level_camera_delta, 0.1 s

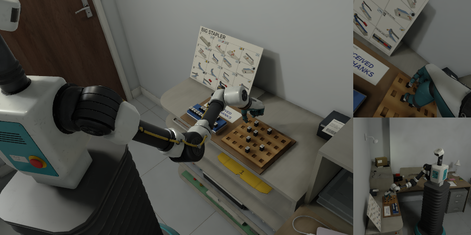R 193 884 918, 0 100 0, 78 0 63, 17, tips 15 24 124, 15 70 125, 7 43 74, -10 40 66, -22 40 59. Base. Camera 965, -10 67 74, 99 15 0

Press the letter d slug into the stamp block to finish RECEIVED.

R545502471500500500500t500500500i500500500m500500500r500501500l500500499 B500500500
